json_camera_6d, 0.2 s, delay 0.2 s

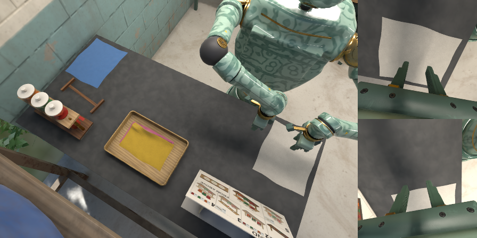R 349 23 938, 3 39 92, 49 -81 33, 39. L 505 105 898, 2 40 92, 49 -80 34, 39. Base. Camera 1035, -2 -39 -92
{"right": {"position": [0.349, 0.023, 0.938], "rotation": [-0.869, -0.447, 0.213, 0.495, -0.806, 0.326], "gripper": 0.039}, "left": {"position": [0.505, 0.105, 0.898], "rotation": [-0.870, -0.446, 0.210, 0.493, -0.801, 0.339], "gripper": 0.039}, "base": [0.000, 0.000, 0.000]}

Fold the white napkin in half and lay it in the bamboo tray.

{"right": {"position": [0.348, 0.023, 0.939], "rotation": [-0.869, -0.447, 0.214, 0.495, -0.806, 0.326], "gripper": 0.039}, "left": {"position": [0.504, 0.106, 0.898], "rotation": [-0.870, -0.446, 0.210, 0.493, -0.802, 0.338], "gripper": 0.039}, "base": [0.000, 0.073, -0.001]}
